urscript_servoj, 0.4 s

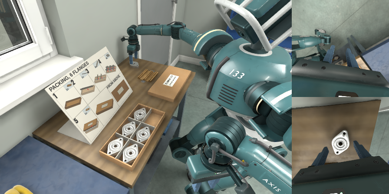R joints 55 84 -62 56 91 -83 2, 350 -695 51, 1 0 -100, -51 -86 -1, 80. L joints 90 79 -73 133 102 -102 -34, 310 298 180, 0 0 -100, 100 0 0, 36. Torso joints 255. Base. Camera 515 497 679, -16 -76 -63, -98 21 0
servoj([0.9686, 1.4641, -1.0753, 0.9771, 1.5862, -1.4473, 0.0280]) # right
rq_move(69) # right
servoj([1.5686, 1.3707, -1.2752, 2.3207, 1.7786, -1.7852, -0.6001]) # left
rq_move(171) # left
set_torso([0.255])
set_base([0.000, 0.000, 0.0000])

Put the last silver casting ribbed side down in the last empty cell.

servoj([0.9145, 1.4408, -1.0946, 0.9494, 1.6162, -1.3780, 0.0070]) # right
rq_move(78) # right
set_base([0.000, 0.000, 0.0001])
